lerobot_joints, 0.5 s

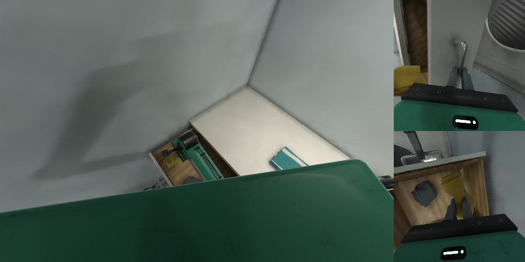R joints -1 -8 -29 100 2 -88 90, 442 47 870, 17 27 -95, 86 43 28, 14. L joints 1 47 -68 93 29 -2 83, 299 158 716, 36 -65 -66, -34 57 -75, 12. Torso joints 833. Base. Camera 121 -8 1609, 52 -8 -85, -14 -99 0
{"right_j1.pos": -0.7, "right_j2.pos": -8.5, "right_j3.pos": -29.1, "right_j4.pos": 100.5, "right_j5.pos": 1.6, "right_j6.pos": -87.5, "right_j7.pos": 90.3, "right_grip.pos": 13, "left_j1.pos": 0.7, "left_j2.pos": 46.7, "left_j3.pos": -68.1, "left_j4.pos": 92.9, "left_j5.pos": 29.4, "left_j6.pos": -2.2, "left_j7.pos": 82.6, "left_grip.pos": 11, "t1.pos": 832.9, "forward.pos": 0.0, "left.pos": 0.0, "turn_left.pos": 0.0}

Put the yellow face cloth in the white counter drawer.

{"right_j1.pos": 6.3, "right_j2.pos": -8.5, "right_j3.pos": -30.1, "right_j4.pos": 74.9, "right_j5.pos": 8.3, "right_j6.pos": -63.1, "right_j7.pos": 90.8, "right_grip.pos": 7, "left_j1.pos": 0.6, "left_j2.pos": 46.7, "left_j3.pos": -68.1, "left_j4.pos": 92.8, "left_j5.pos": 29.4, "left_j6.pos": -2.0, "left_j7.pos": 82.6, "left_grip.pos": 5, "t1.pos": 833.4, "forward.pos": 0.1, "left.pos": -0.1, "turn_left.pos": 0.0}
